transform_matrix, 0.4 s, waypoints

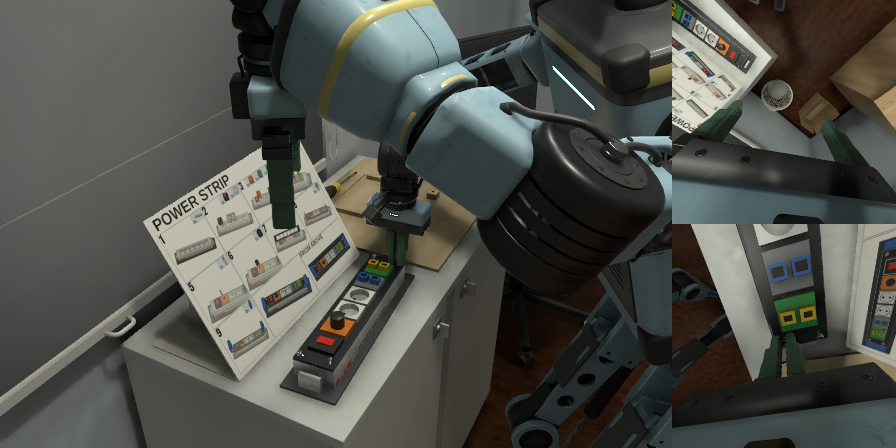R 349 -190 67, 1 1 -100, 90 -44 0, 8. L 508 263 459, 0 0 -100, 0 100 0, 110. Base. Camera 457 838 753, 1 -86 -51, -100 1 -2
right matrix: 0.437 0.900 0.007 0.349 0.900 -0.437 0.005 -0.190 0.008 0.004 -1.000 0.067; gripper: 0.008
left matrix: -1.000 0.000 0.003 0.508 0.000 1.000 -0.004 0.263 -0.003 -0.004 -1.000 0.459; gripper: 0.110
base: 0.000 0.000 0.000

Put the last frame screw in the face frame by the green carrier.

right matrix: 0.437 0.899 0.003 0.349 0.899 -0.437 0.004 -0.191 0.005 0.001 -1.000 0.065; gripper: 0.000
left matrix: -1.000 0.000 0.003 0.509 0.000 1.000 -0.004 0.263 -0.003 -0.004 -1.000 0.459
